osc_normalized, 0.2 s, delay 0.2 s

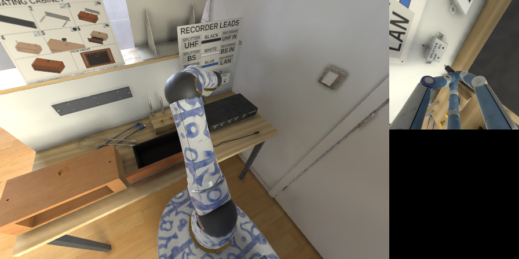R 633 -358 988, 67 -24 -71, -70 11 -70, 0, tips 0 -4 144, 7 3 147, -8 3 146. Base. Camera 6 108 1523, 55 -37 -75, -55 -83 0

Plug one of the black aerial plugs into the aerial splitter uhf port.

[0.114, -0.008, -0.086, 0.046, 0.021, 0.053, 0.40, 0.000, 0.000, 0.000, 0.000, 0.000, 0.000, 0.000, 0.000, 0.000, 0.000, 0.000, 0.000]
